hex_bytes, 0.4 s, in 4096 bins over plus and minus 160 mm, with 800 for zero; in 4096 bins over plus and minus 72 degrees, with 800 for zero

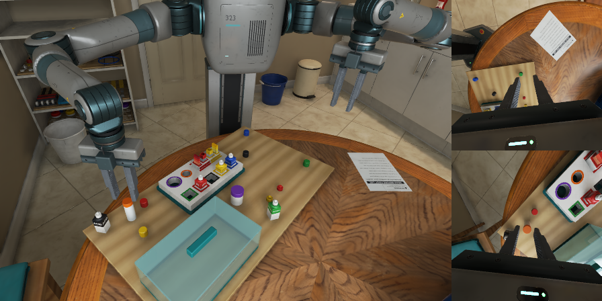R -241 517 474, -1 100 1, 100 1 -9, 39. L 358 373 719, 0 100 0, 76 0 -65, 36. Camera 1382, 2 61 79, 100 -3 0

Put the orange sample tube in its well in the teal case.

7EC8128A87F97FF800B1E8057FD7FC800800800B7E
